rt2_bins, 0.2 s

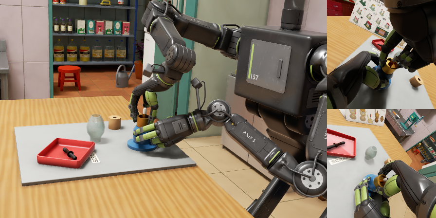R 481 -94 95, 1 0 -100, 29 -96 1, 34, tips 12 22 124, 24 69 125, 6 72 125, -10 43 56, -22 42 51. L 474 -86 54, 29 -82 -50, -94 -34 0, 52, tips 15 -13 124, 25 -80 125, 6 -80 125, -10 -43 56, -22 -42 51. Base. Camera 1033 852 459, -52 -80 -29, -85 53 7

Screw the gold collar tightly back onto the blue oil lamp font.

0 128 128 128 127 128 85 203 128 128 128 128 128 128 128 128 128 128 128 128 128 128 128 128 128 128 128 128 128 158 128 128 128 128 128 128 128 128 128 128 128 128 128 128 128 128 128 128
